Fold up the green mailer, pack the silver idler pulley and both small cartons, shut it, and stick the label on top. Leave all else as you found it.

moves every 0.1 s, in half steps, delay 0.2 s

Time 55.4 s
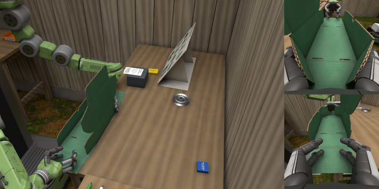C538 R425705408527534590596500471053t518465648i518534647m482534648r482466648e360656407 L449709489474538411404500528126t519583640i518416639m482417640r482583640e391663549

Rt500448479i500554481m500554480r500445480
Ri500534482m500533482r500466482
hold
Rm500505496
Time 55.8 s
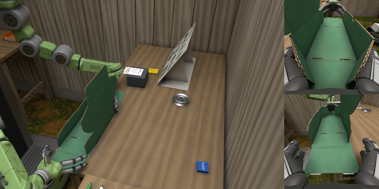C538 R424705408527534590596500471126t518407634i518597633m482597632r482402633e360656407 L449709489474538411404500528126t519583640i518416639m482417640r482583640e391663549

hold
hold
Rt500500499
R500500510t500504503i500496503m500496503r500504503
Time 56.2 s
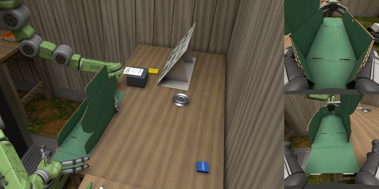C538 R425705408527534590596500471126t518399627i518602629m482601629r482399629e360656407 L449709489474538411404500528126t519583640i518416639m482417640r482583640e391663549

R510508542t500505504i500494504m500494504r500506504
R519516566t500508507
R517514559t500504504i500495503m500495503r500505503
R508504535t500506505i500495502m500495502r500505502
R505498519t500505504i500495503m500495503r500504503
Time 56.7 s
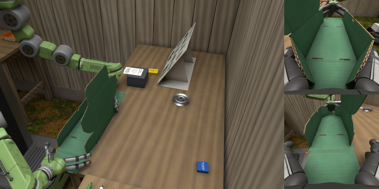C538 R427707417527534590596500471126t518405633i518597632m482596633r482404633e359660414 L449709489474538411404500528126t519583640i518416639m482417640r482583640e391663549

R503498518t500507505i500495503m500495503r500504503
R503498518i500495504m500495504r500505504
R503498518t500506504i500492506m500495504r500507505
R503498512t500505504i500495504m500495504r500508505
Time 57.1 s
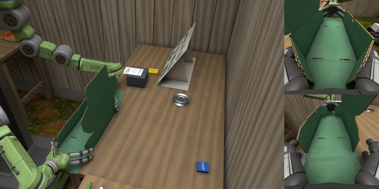C538 R429708421527534590596500471126t518412638i518591636m482590636r482409636e359662416 L449709489474538411404500528126t519583640i518416639m482417640r482583640e391663549

R499498507t500505503i500494504m500494504r500507504
R499498504t500500499i500498501m500496502r500503501
Rt500502500i500494502m500494502r500505502
Rt500504501i500491503m500492503r500508503
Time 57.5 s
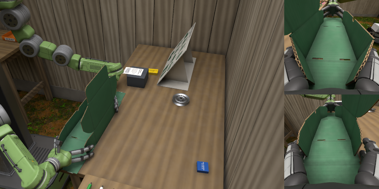C538 R429708423527534590596500471126t518417642i518584641m482584640r482417641e359662417 L449709489474538411404500528126t519583640i518416639m482417640r482583640e391663549

Rt500506503i500490504m500492504r500509504
Rt500506503i500492504m500492504r500509504
R499496502t500513506i500485507m500485507r500517507
Ri500485506m500486505r500516506
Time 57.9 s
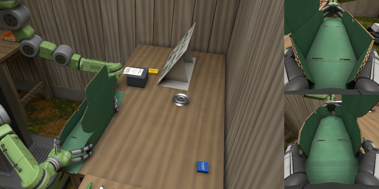C538 R429708423527534590596500471126t518421643i518575644m482576644r482423644e359662417 L449709489474538411404500528126t519583640i518416639m482417640r482583640e391663549

R499498504t500511505i500485506m500486505r500516506
Rt500509503i500485504m500487503r500515504
Rt500510502i500485502m500487502r500515502
Rt500506501i500490501m500493501r500509501
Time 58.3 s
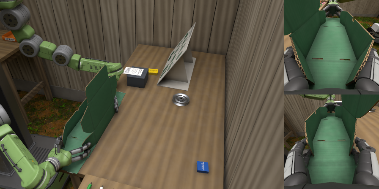C538 R429707423527534590596500471114t518434649i518563650m482561650r482438650e359662417 L449709489474538411404500528126t519583640i518416639m482417640r482583640e391663549

Rt500501499i500497499m500501499r500502499
Rt500497499i500501499m500507499r500496499
R498498503t500500499i500497499m500503498r500500498
Rt500503499i500496499m500499498r500503498
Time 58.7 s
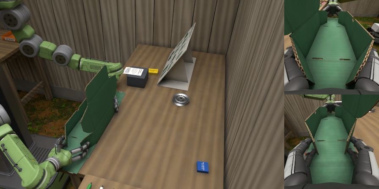C538 R429707423528534590596500471104t518439649i518559650m482555651r482444650e358662418 L449709489474537411404500528126t519583640i518416639m482417640r482583640e391663549

R499498504t500505499i500495499m500496499r500505499 Lr500482507
Rm500498499r500503499
Rm500499499
R500496503i500497500m500501499r500500499 Lr500481507
